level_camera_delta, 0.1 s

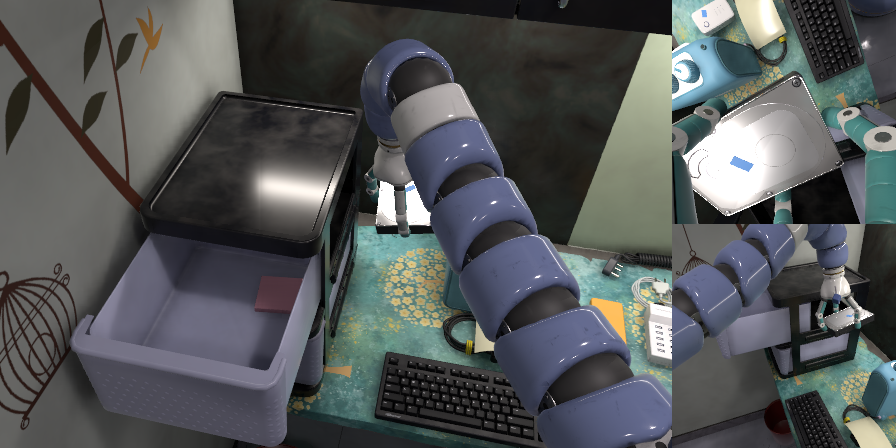R 127 702 782, 18 98 6, -91 19 -37, 103, tips 0 -67 147, 42 23 148, -55 31 147. Camera 1060, 1 69 73, 100 -1 0

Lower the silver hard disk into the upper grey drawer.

R494451486502490495485t499516501i496495500m516480499
